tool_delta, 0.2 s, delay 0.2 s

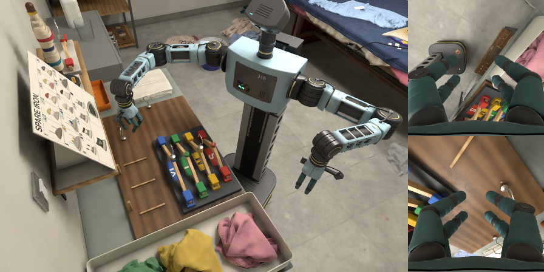R -319 910 867, 1 100 0, -93 1 37, 28, tips 19 -22 131, 19 22 131, -19 22 131, -19 -22 131. L 395 861 543, 0 100 0, -59 0 -81, 54, tips 18 35 131, 19 -35 131, -19 -34 131, -19 35 131. Base. Camera 1091, 1 75 66, 100 -2 0

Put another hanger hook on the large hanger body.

R476589540499500450499t500500500i500501500m500500500r500500500 L500500500500500500501i500499500m500500500r500500499 B500500500
